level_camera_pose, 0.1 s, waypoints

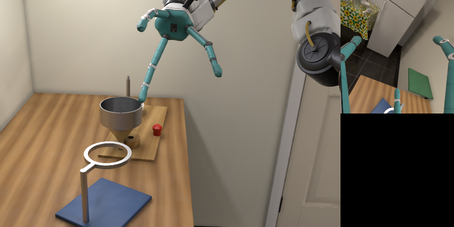R 5 228 709, -8 34 -94, -100 -3 7, 175, tips 0 -96 200, 83 48 200, -83 48 200. Base. Camera 617, 2 41 91, 100 -5 0
R501557427492534406400497507175t500500500i500500500m500500500 B500500500

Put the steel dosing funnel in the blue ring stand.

R500557430492534406400497507175t500504500i496498500m503498500
